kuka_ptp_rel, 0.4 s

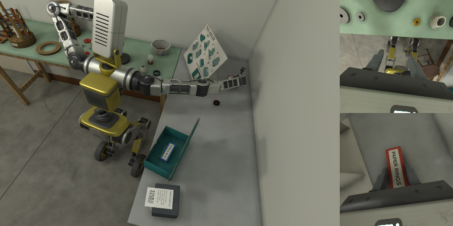R joints 93 71 -108 31 -32 60 -70, 516 -668 35, 72 17 -67, 23 -97 0, 44. L joints 148 41 -101 127 -39 88 81, 240 120 202, 0 0 -100, 0 -100 0, 63. Torso joints 232. Base. Camera -599 -572 907, 59 18 -79, 38 -92 7

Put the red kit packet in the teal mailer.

R: PTP_REL {A1 20.43, A2 1.31, A3 0.29, A4 2.16, A5 -17.92, A6 11.62, A7 11.33}
R: GRIP(42.1)
L: PTP_REL {A1 -0.08, A2 -0.18, A3 -0.03, A4 -0.17, A5 -0.03, A6 0.00, A7 -0.03}
